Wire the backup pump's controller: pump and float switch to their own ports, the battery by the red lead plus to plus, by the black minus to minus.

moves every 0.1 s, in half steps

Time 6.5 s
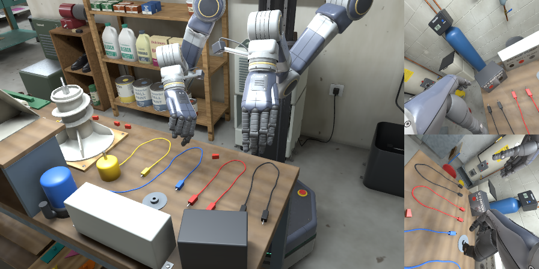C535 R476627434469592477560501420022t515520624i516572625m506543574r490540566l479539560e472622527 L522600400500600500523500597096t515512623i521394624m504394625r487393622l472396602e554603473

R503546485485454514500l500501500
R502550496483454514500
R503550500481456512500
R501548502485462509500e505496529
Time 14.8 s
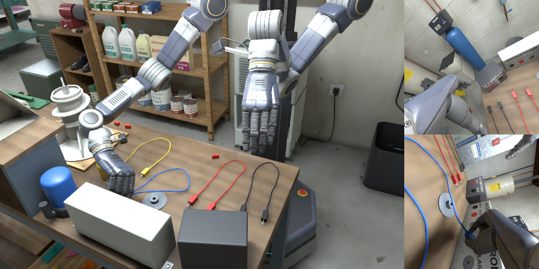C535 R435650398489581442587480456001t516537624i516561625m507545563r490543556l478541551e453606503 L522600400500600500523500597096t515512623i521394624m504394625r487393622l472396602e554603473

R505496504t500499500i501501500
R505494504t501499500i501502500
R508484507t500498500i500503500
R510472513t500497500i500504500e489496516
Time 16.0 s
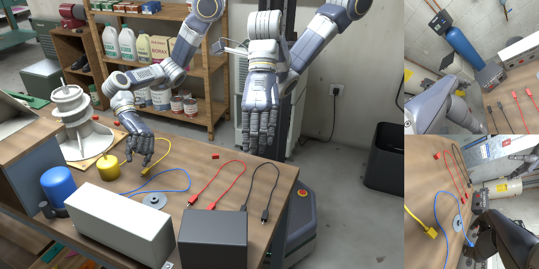C535 R443639428477581446587493452024t515519624i515574625m506543573r490541564l478540557e466618532 L522600400500600500523500597096t515512623i521394624m504394625r487393622l472396602e554603473

R524524583506502508500r500500501l500500502e594540523
R520534565505502506500r500499501e603542493
R516534546504502505500e587530478
R509530528l501500501e560518476
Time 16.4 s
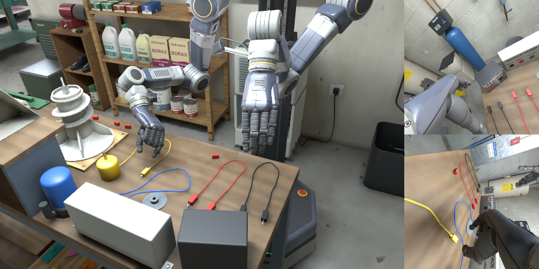C535 R448645445470581450586500449024t515519624i515574625m506543574r490540566l478540559e488626533 L522600400500600500523500597096t515512623i521394624m504394625r487393622l472396602e554603473

R505518514e526508485
Rl501499501e504502495
R502500503
R502500503
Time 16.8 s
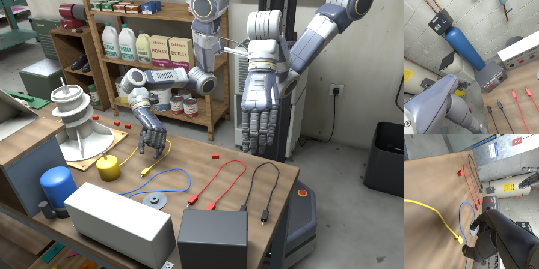C535 R448647447471582450586500449024t515519624i515574625m506543574r490540566l479539560e492627531 L522600400500600500523500597096t515512623i521394624m504394625r487393622l472396602e554603473

R502502499t500504500i500496500
R495514491i500495500
R491528482502498499500t500504500i500495500e485498491
R490540477t500503500i500495500e489500483
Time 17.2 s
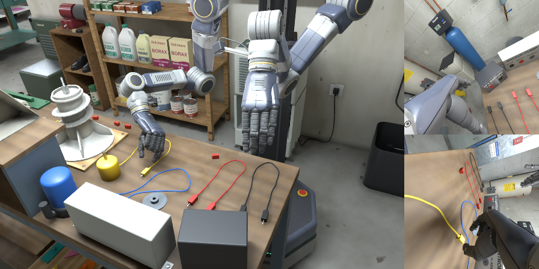C535 R447651445471582451587500450019t515523624i515570625m506543574r490540566l479539560e490627530 L522600400500600500523500597096t515512623i521394624m504394625r487393622l472396602e554603473

R491544479t500503500i500495500e492500486
R495534486t500503500i500495500e495500494
R499522496t500503500i500495500
R503510500t500503500i500495500
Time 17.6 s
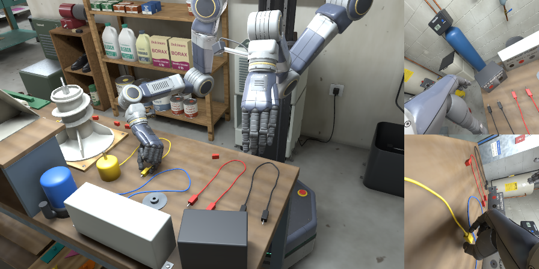C535 R445659441472582451587500450013t515526624i515564626m506543574r490540566l479539560e489627528 L522600400500600500523500597096t515512623i521394624m504394625r487393622l472396602e554603473

Rt500504500i500494500
Rt500504500i501494500
Rt500504500i501494500
Rt500504500i501493499
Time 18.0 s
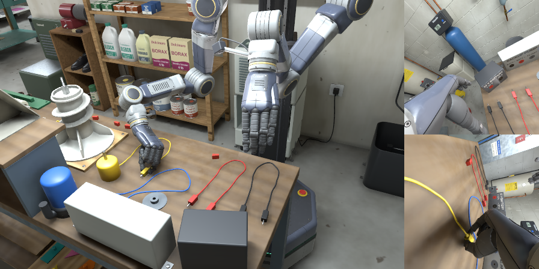C535 R446659441472582451587500450006t515530624i516559626m506543574r490540566l479539560e490627528 L522600400500600500523500597096t515512623i521394624m504394625r487393622l472396602e554603473

Rt500501500i501494499
Rt500505498i501492497l500500499
Rt501512496i502487495m500500497r500500497l500500497
Rt501515496i502486495l501500497
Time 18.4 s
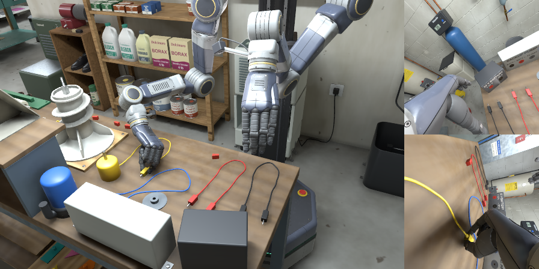C535 R446659441472582451587500450004t515531624i516556625m506543573r490540565l479539559e490627528 L522600400500600500523500597096t515512623i521394624m504394625r487393622l472396602e554603473

R501498502t500509498i501493498m500500497r500500497
R501490502t500507498m500500497r500500497l501501497
R500480500t501507498m500500497r500500497
R503468500m500500497r500500497l500500498
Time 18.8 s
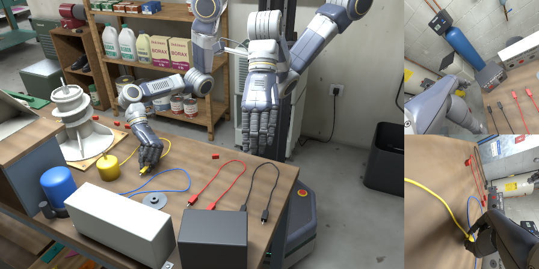C535 R445657441471582451587500450004t515531624i516557626m506543569r490540561l479540555e489627528 L522600400500600500523500597096t515512623i521394624m504394625r487393622l472396602e554603473

R503460500m500500497r500500497l500500498
R501462502
R501470502m500500497r500501498l500501498
R503484500
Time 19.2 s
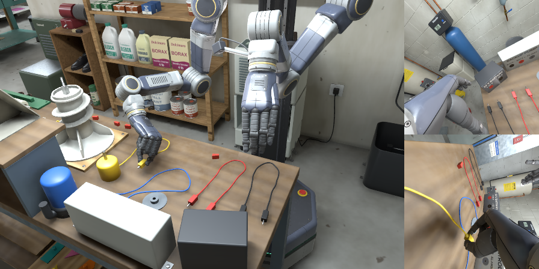C535 R445650441471582451587500450004t515531624i516557626m506544566r491540558l479540553e486627529 L522600400500600500523500597096t515512623i521394624m504394625r487393622l472396602e554603473

hold
Rm500501498r499501499l500501499
hold
R503496500
R505486491r500502499
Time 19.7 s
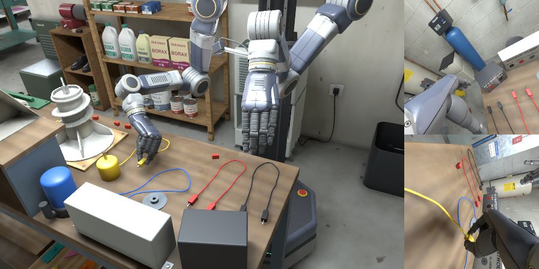C535 R445649441472582451587500450005t515531624i516557626m506545563r490541557l478541552e486626529 L522600400500600500523500597096t515512623i521394624m504394625r487393622l472396602e554603473

R509476475
R514472456504500505500
R520474441507500512500
R523484429508498514500
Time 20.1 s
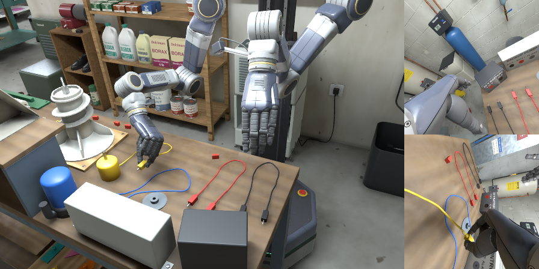C535 R448644432468582453587505450005t515531624i516557626m506545563r490543556l478541551e478624526 L522600400500600500523500597096t515512623i521394624m504394625r487393622l472396602e554603473

R524492420509498515500t501509498i501491497
R525498418508500517500t501511497i502489496
R526500419508500517500t501513496i502488495
R526502419508500517500t502514496i503486495
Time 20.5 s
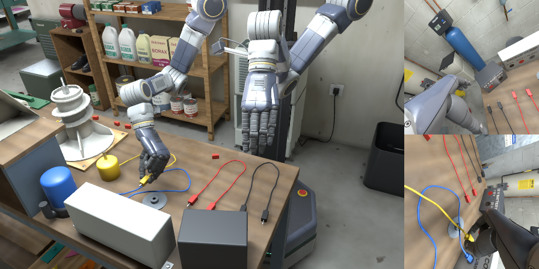C535 R453643411457581460585521452004t515531624i516556625m506545563r490543556l478541551e465618515 L522600400500600500523500597096t515512623i521394624m504394625r487393622l472396602e554603473

R523504419507500515500t502516495i503485494m500500499e459462428
R518506428507498512500t502517495i503484494
R513508442505498509500i502484493
R508510458502500506500t502516495
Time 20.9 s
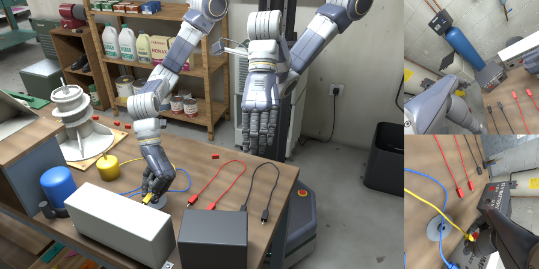C535 R456645397452579463584530454004t515532624i518556626m506545563r490543556l478541551e459611500 L522600400500600500523500597096t515512623i521394624m504394625r487393622l472396602e554603473

R503508475
R501502489t502513496i501486495l500501499
R502498499t502508498i500491497r500501499
Rt502506498i500493497
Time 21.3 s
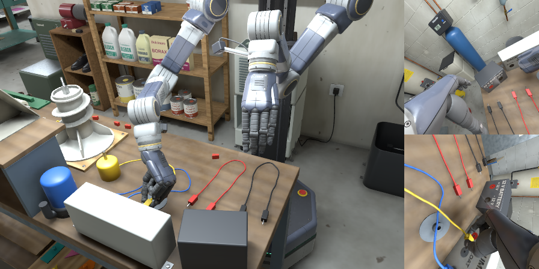C535 R456646394451579464583531454004t516532624i517557626m506545563r490543556l478542551e459609497 L522600400500600500523500597096t515512623i521394624m504394625r487393622l472396602e554603473

Ri500492497m500500501l500500501
Rt501507498r500500501
R500500503i501493498
R494504505
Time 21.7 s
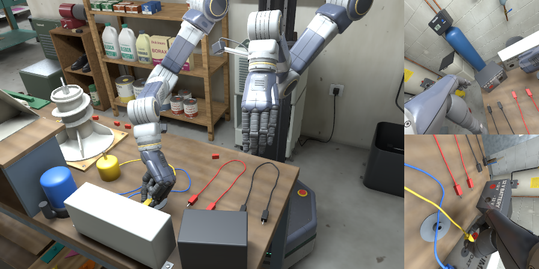C535 R456646394451579464583531454005t516531624i516557625m506545563r490543557l478542552e459610497 L522600400500600500523500597096t515512623i521394624m504394625r487393622l472396602e554603473

R486508508
R480512510
R479514509502502499500
R482510504
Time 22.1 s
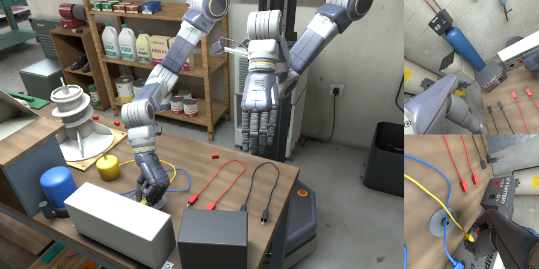C535 R451650396451580465583531453005t516531624i516557626m506545563r490543557l478542552e459610498 L522600400500600500523500597096t515512623i521394624m504394625r487393622l472396602e554603473

R487504500
R495500496
R496498495
R498498494
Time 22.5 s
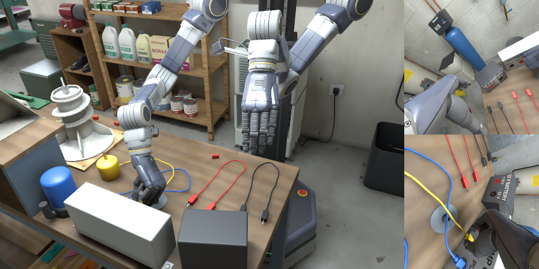C535 R449650394451580465583531453005t516531624i516557626m506545563r490543557l478542552e458609498 L522600400500600500523500597096t515512623i521394624m504394625r487393622l472396602e554603473

R498498494
R499498496
R499498496
R499498496t500509498i501491497
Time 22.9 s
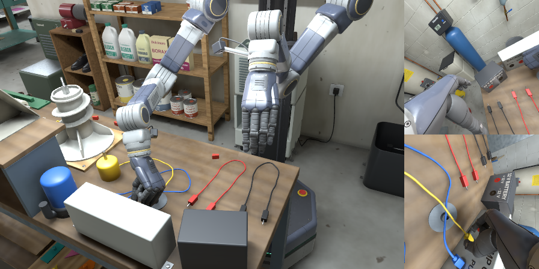C535 R449650393451580465583531453005t517531624i516557626m506545563r490543557l478542552e458609496 L522600400500600500523500597096t515512623i521394624m504394625r487393622l472396602e554603473

Rt500511497i502489496r500500499
Rt500512497i502487496l501500499
Rt499514496i502486495m500500499
R497496500497500500500t500519493i503481492
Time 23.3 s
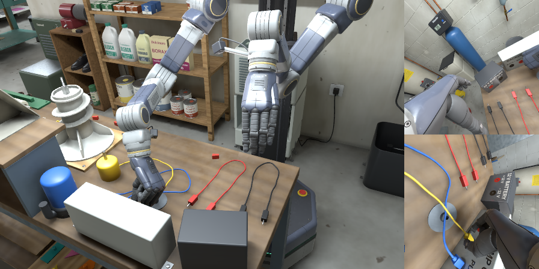C535 R449650393451580465583530454004t517532624i516557626m506545563r490543556l478542551e458608496 L522600400500600500523500597096t515512623i521394624m504394625r487393622l472396602e554603473

R492494499494500489500t501528489i505472486
R485494497488500479500t501529488i505471485
R484494495484500472500t502529487i505470484
R484494495482502471500
